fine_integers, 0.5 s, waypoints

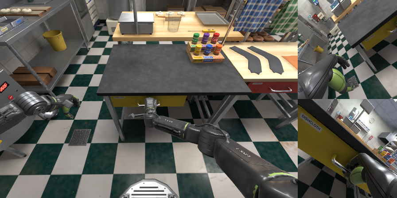R 609 6 730, 45 -1 -89, 89 1 45, 0, tips 16 44 123, 23 49 124, 5 43 120, -10 43 56, -22 42 51. L 462 377 885, 1 0 -100, -100 0 -1, 51, tips 15 -14 124, 23 -80 125, 6 -80 125, -10 -40 66, -22 -39 60. Base. Head 0 50. Camera 99 3 1410, 64 0 -77, 0 -100 0
60870,617,73043,19538,19596,4532,0,1565,4375,12279,2306,4926,12410,544,4320,12016,-984,4270,5573,-2181,4152,5093,46198,37726,88489,-22197,22121,-26,5138,1498,-1362,12428,2339,-7979,12531,623,-8020,12546,-975,-4016,6608,-2163,-3869,5994,0,0,0,-3,8712

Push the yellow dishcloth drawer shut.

60953,556,73752,19566,19591,4494,1096,1544,2976,12359,2477,6159,12491,569,5853,12331,-984,4170,5873,-2181,4052,5293,46234,37699,88489,-22198,22123,-25,5124,1502,-1339,12428,2334,-7920,12534,617,-7954,12551,-980,-3959,6541,-2092,-3946,5922,8,-5,-5,2,8711
